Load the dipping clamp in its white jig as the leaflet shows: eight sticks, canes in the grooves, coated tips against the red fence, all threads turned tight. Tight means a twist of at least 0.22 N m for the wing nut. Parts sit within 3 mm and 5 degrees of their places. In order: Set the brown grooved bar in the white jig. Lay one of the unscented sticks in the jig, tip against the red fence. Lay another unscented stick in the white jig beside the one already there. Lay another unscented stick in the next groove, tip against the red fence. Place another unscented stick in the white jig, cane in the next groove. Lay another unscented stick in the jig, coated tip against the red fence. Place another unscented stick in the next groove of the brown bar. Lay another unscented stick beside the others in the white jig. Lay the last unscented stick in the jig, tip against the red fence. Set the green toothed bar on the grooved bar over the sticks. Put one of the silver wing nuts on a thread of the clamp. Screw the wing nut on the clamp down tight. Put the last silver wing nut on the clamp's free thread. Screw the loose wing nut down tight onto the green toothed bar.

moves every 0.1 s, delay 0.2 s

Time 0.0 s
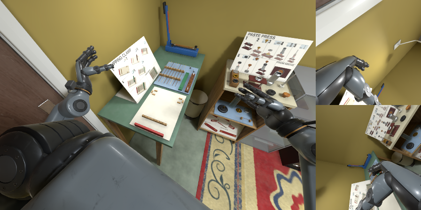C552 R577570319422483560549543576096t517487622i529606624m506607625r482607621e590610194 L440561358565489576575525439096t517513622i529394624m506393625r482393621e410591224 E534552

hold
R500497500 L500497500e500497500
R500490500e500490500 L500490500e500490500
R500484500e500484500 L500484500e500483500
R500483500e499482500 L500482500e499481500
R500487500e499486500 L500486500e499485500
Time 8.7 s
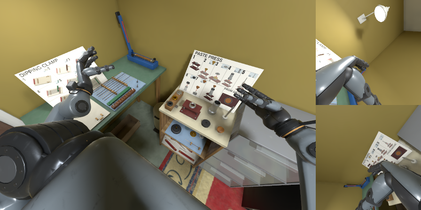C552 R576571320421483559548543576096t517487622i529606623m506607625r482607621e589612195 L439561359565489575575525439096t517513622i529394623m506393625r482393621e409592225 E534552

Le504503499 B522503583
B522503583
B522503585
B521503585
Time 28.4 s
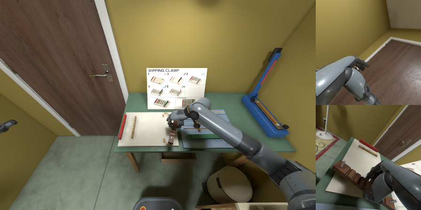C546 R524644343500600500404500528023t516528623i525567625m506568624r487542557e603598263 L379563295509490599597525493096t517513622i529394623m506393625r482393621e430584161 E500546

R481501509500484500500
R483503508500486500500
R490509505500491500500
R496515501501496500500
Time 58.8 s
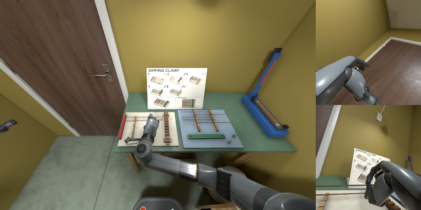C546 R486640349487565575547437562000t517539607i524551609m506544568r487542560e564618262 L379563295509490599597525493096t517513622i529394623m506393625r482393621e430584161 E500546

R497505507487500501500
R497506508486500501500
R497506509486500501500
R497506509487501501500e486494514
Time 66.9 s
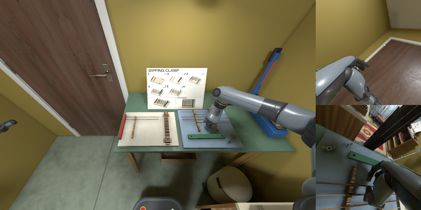C546 R583651355499595532453528416002t517533607i525560609m506544575r487540566e611563279 L379563295509490599597525493096t517513622i529394623m506393625r482393621e429584161 E500546

R499508500
R500509501
R500508501
R500505499
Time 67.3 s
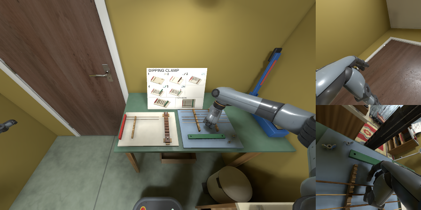C546 R583653356499595532454528416002t517533607i525560609m506544575r487540566e610564280 L379563295509490599597525493096t517513622i529394623m506393625r482393621e429584161 E500546

hold
R500500498
hold
hold
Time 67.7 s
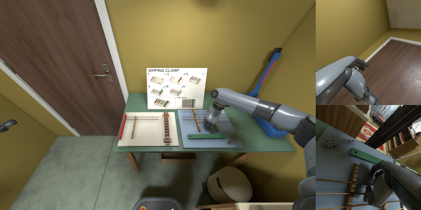C546 R583655356499595532454528416002t517533607i525560609m506544575r487540566e609565280 L379563295509490599597525493096t517513622i529394623m506393625r482393621e429584161 E500546

R500500498t501502500i500497500
Rt501505500i500495500
Ri499495500
Ri500495500
Rt500503500i500495500
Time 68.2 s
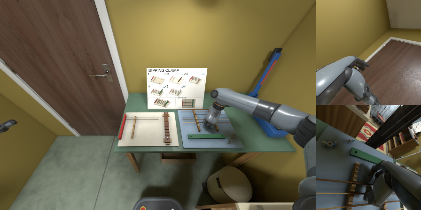C546 R583655356499595532454528416000t518536607i525557609m506544575r487540566e609565280 L379563295509490599597525493096t517513622i529394623m506393625r482393621e429584161 E500546

Ri500496500
R500499498t499500500
R500494497t500501499i500498498e488501513
R500487496t501503498i500497497m500500497r500500497
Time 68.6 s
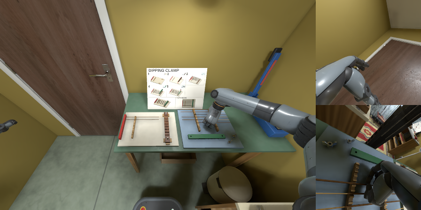C546 R583655356499595532454528416000t517539608i524552610m506544575r487540566e609565280 L379563295509490599597525493096t517513622i529394623m506393625r482393621e429584161 E500546

R498476495500502500500
R494470493499505502500i500496498m500500497r500500497
R485475493497514504500m500500497r500500497
R475485494495523506500m500500497r500500497
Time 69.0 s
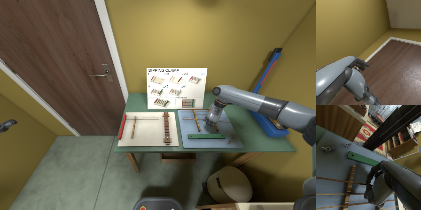C546 R582647355500595532452528417000t517539607i524552609m506544572r487540564e611561279 L379563295509490599597525493096t517513622i529394623m506393625r482393621e429584161 E500546

R470491496495527507500t501504499m500500497r500500497
R469493497495529507500e492504509
R469493497495529507500m500500497r500501498e493503509 Le506531518
R469493496495528508500e494505508 Le506533519
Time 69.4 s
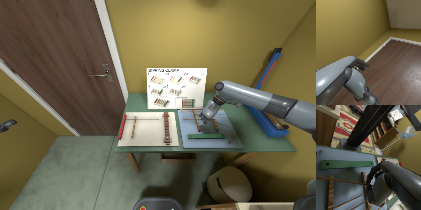C546 R571641353501597525425518436000t517539607i524552609m506544568r487540560e613559276 L379563295509490599597525493096t517513622i529394623m506393625r482393621e430584161 E500546

R469493496495528508500e495506506
R470494497496528508500e496505505
R470495497496528508500
R470495496497528509500
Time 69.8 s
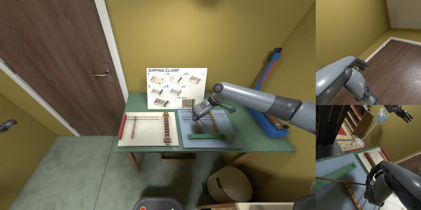C546 R558637352500599516404505473000t517539608i524552609m506544566r487541559e615557275 L379563295509490599597525493096t517513622i529394623m506393625r482393621e429584161 E500546

R470495495498527509500
R471497495499527509500
R473498496500525509500e497500505
R476500496501522509500e495500508
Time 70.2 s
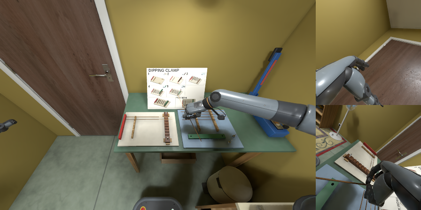C546 R544635351494599512401492514000t517539608i524552609m506544566r487541559e617555271 L379563295509490599597525493096t517513622i529394623m506393625r482393621e429584161 E500546

R478500495501520508500e496508507 Le506531518
R480501494501517507500e497523502
R480502493502516507500e498541495
R482502494503516507500e495553491 Le506532518
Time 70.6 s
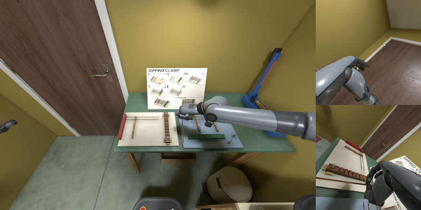C546 R534634350486598515413481545000t517539608i524552609m506544566r487541559e619553270 L379563295509490599597525493096t517513622i529394623m506393625r482393621e430584161 E500546

R479504494504518508500e489565486 Le506533519
R475504494505522509500e479579480
R473504494506524511500e465586474
R472505494507526512500e449586468
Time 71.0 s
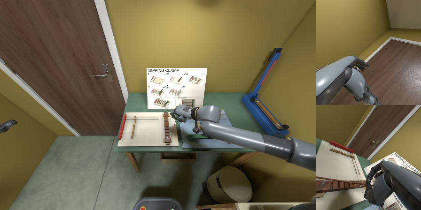C546 R525634349480595523429470564000t517539608i524552609m506544566r487541559e618574261 L379563295509490599597525493096t517513622i529394623m506393625r482393621e429584161 E500546

R472507494508527512500
R471508493509527511500
R470509492509527511500
R470509493509527511500e406535463
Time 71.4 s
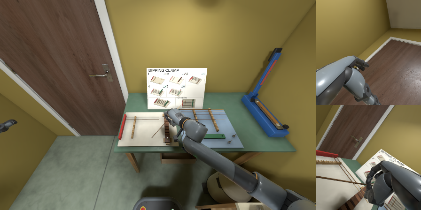C546 R512635348474588540465453581000t517539608i524551609m506544566r487541559e600609244 L379563295509490599597525493096t517513622i529394623m506393625r482393621e429584161 E500546

R469509493509527511500e421518479 Le506532518
R467509493509526511500e448507504
R467509493510525511500e469503526
R469506495510525511500e475501541
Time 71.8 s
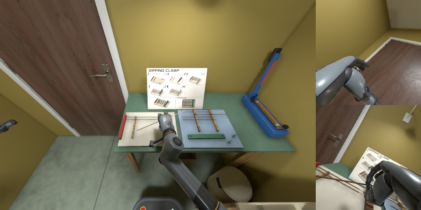C546 R501637346480578559507441580000t517539608i524551609m506544566r487541559e566625225 L379563295509490599597524493096t517513622i529394623m506393625r482393621e430584161 E500546

R473504496509522510500e472498541
R479503496507517508500e471496532
R486502496504510505500e479496525
R494501497502504502500e490497520
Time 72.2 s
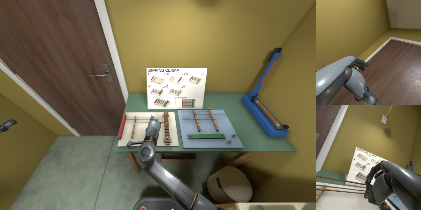C546 R488639345492567574542435563000t517539608i524551609m506544566r487541559e554626234 L379563295509490599597525493096t517513622i529394623m506393625r482393621e430584161 E500546

Re496498515
R501501499499500500500
hold
hold
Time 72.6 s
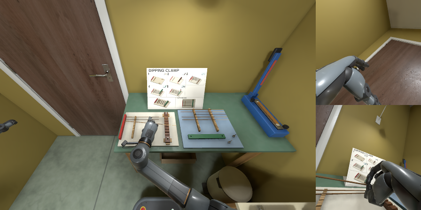C546 R486640344495564576548434558000t517539608i524551609m506544566r487541559e550625239 L379563295509490599597525493096t517513622i529394623m506393625r482393621e429584161 E500546

hold
hold
hold
hold
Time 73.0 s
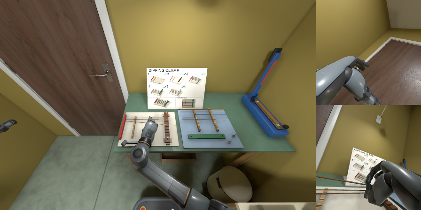C546 R486640344495565576548435559000t517539608i524551609m506544566r487541559e550625239 L379563295509490599597525493096t517513622i529394623m506393625r482393621e430584161 E500546

R500502501497500500500
R499503504494499500500
R497504506490498499500e493497516
R497506507488498499500e495496522
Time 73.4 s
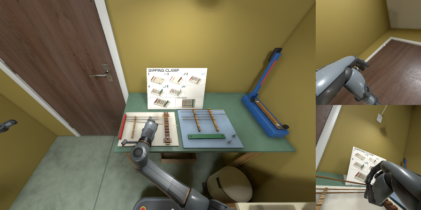C546 R486640345495567574548437561000t517539608i524551609m506544566r487541559e550625239 L379563295509490599597525493096t517513622i529394623m506393625r482393621e430584161 E500546

R498506509487498499500e495495525
R498506509486497499500e495494526
R497505508486497499500e494493527
R497505508486498499500e494491529
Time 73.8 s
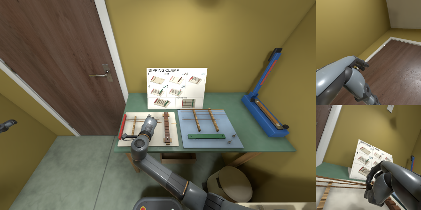C546 R484643348494580560545448573000t517539608i524551609m506544566r487541559e548624243 L379563295509490599597525493096t517513622i529394623m506393625r482393621e430584161 E500546

R497506509487498499500e494490530
R497508509487498499500e494489530
R497513510490498499500e496489530
R497516511494499500500t501504497i500498499m500501499r500501499e497488529
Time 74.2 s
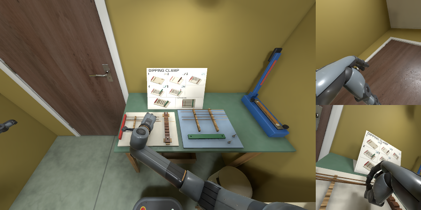C546 R483646352493590543541463584000t517539608i524551609m506544566r487541559e548622252 L379563295509490599597525493096t517513622i529394623m506393625r482393621e430584161 E500546

R499517509e496490522
R498515505499500500500
R497512501
R497509499
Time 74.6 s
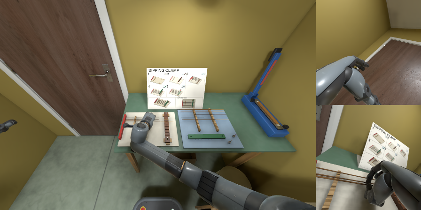C546 R482653356494593535540470587000t517539607i524551609m506545565r487542558e548619260 L379563295509490599597525493096t517513622i529394623m506393625r482393621e430584161 E500546

R498505499
R499502499e498494513
Re499494514
hold
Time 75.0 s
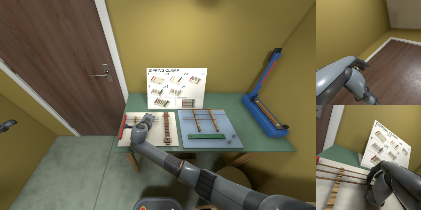C546 R480656357493593535540470587000t517539607i524551609m506545565r487542558e546618261 L379563295509490599597525493096t517513622i529394623m506393625r482393621e430584161 E500546

hold
hold
Rt501502499i500499500
Rt500499500i500499500
Ri500501500
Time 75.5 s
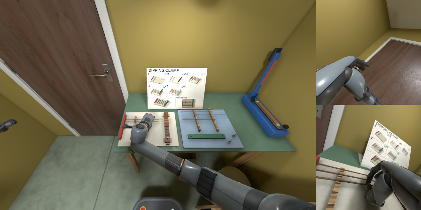C546 R480655357494593535540470587000t517539607i524551609m506545565r487542558e547618262 L379563295509490599597525493096t517513622i529394623m506393625r482393621e430584161 E500546

Rt500498500i500502500
R500501498t500497500i500503500
Rt500497500i500504500
Rt500496500i501508500m500499504r500499503
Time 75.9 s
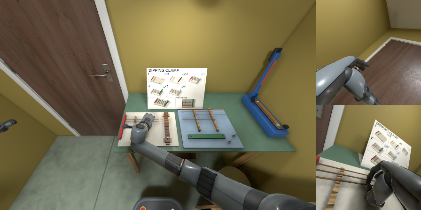C546 R480656357494594535540470587000t517537607i524552608m506545565r487542558e547618262 L379563295509490599597525493096t517513622i529394623m506393625r482393621e430584161 E500546

Rm500499506r500499505
Ri500504500m500499507r500499505
Rm500500505r500499505
Rm500500504r500499504
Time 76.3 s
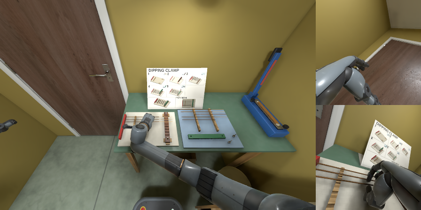C546 R480656357494594535540470587002t517533607i525560608m506544570r487541562e547618262 L379563295509490599597525493096t517513622i529394623m506393625r482393621e430584161 E500546

R501499498
R501498498
R501496497
R501492495
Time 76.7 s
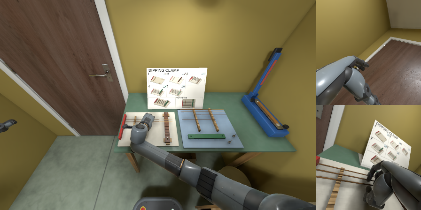C546 R480655357493594535540470587003t517533607i525560608m506544574r487540566e547618262 L379563295509490599597525493096t517513622i529394623m506393625r482393621e430584161 E500546

R501485493
R507478494502500500500
R518472496506501500500e517496510
R532476497510503499500e530496511
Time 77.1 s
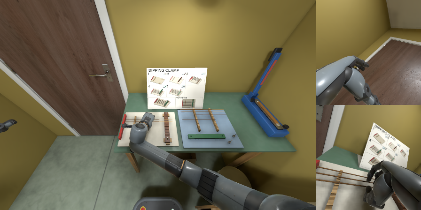C546 R481650355493593535540470587003t517533607i525560608m506544575r487540566e548618261 L379563295509490599597525493096t517513622i529394623m506393625r482393621e430584161 E500546

R544485498513504499500e537498503
R551493499513504499500e535502491
R552496499511503500500
R553498499508503500500
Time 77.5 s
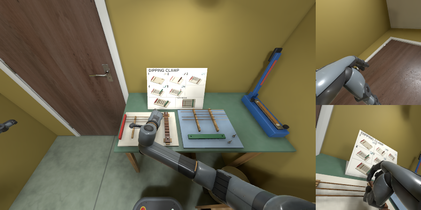C546 R496641355496587549543457580003t517533607i525560608m506544575r487540566e561619260 L379563295509490599597525493096t517513622i529394623m506393625r482393621e429584161 E500546

R553499499
R554500499501501499500e533491492
R553501500499501499500e532489494 Le506532518
R553501500e529488494
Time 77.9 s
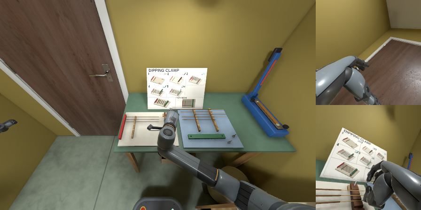C546 R518640356497582557546451574003t517533607i525560608m506544575r487540566e577619251 L379563295509490599597525493096t517513622i529394623m506393625r482393621e430584161 E500546

R553501499498501500500e528487493 Le506533519
R553501499e527486494 Le507533519
R552501499499501499500e524485495
R553502500497501499500e522484497
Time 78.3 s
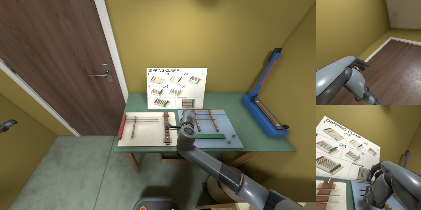C546 R541640356498584555546452575003t517533607i525560608m506544575r487540566e593614244 L379563295509490599597525493096t517513622i529394623m506393625r482393621e429584161 E500546

R553504501495501500500e521483499
R549510501493501500500e517484504
R545515502491501499500e513485509
R534519504492501499500 Le506532518
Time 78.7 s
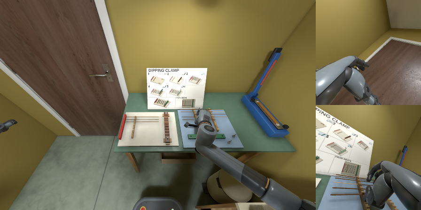C546 R564641357499587550547457577003t517533607i525560608m506544575r487540566e605606238 L379563295509490599597525493096t517513622i529394623m506393625r482393621e429584161 E500546

R520521505495500500500
R508517504
R502509501
hold
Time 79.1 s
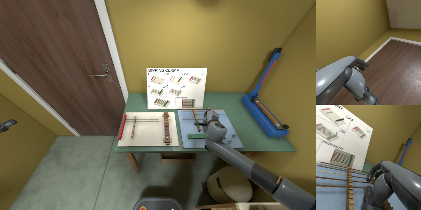C546 R576650359499591541547464581003t517533607i525560608m506544575r487540566e610601238 L379563295509490599597525493096t517513622i529394623m506393625r482393621e429584161 E500546

hold
R500501498
hold
hold
hold
